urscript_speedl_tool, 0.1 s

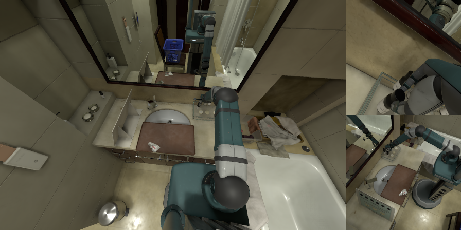R 255 831 719, -11 99 4, 28 0 96, 9, tips 15 31 124, 15 66 126, 7 44 72. Base. Head 8 55. Camera 1755, 0 82 57, 100 0 0

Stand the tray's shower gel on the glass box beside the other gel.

speedl(in_tool([-0.006, -0.003, 0.009, -0.14, 0.61, 0.79]), a=5)
rq_move(241)
set_thumb([0.000, 0.000, 0.000])
set_index([0.000, 0.000, 0.000])
set_middle([0.000, 0.000, 0.000])
set_base([0.000, 0.000, 0.00])
set_head([0.00, 0.00])
